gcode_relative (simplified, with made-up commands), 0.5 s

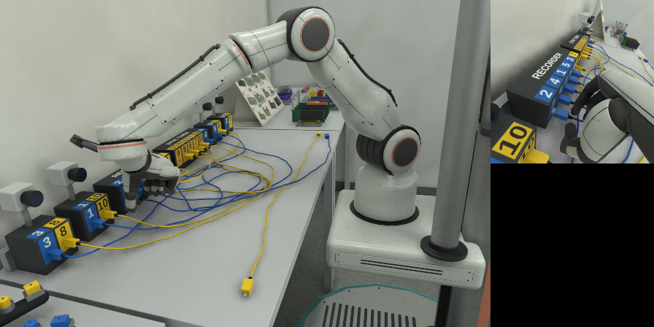R 645 232 31, 36 -8 -93, 0 -100 8, 8, tips 24 46 155, 25 88 157, 9 62 97, -14 60 84, -31 59 76. Base. Camera 86 891 429, 35 -87 -36, -94 -34 -8

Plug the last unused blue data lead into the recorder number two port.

G91 G1 X-0.6 Y-4.0 Z-0.1 A0.0 B0.0 C0.0 S7.5
M100 (middle) 0.0 -1.1 7.2
M100 (ring) 0.2 -1.3 7.8
M100 (little) 0.5 -1.3 5.7
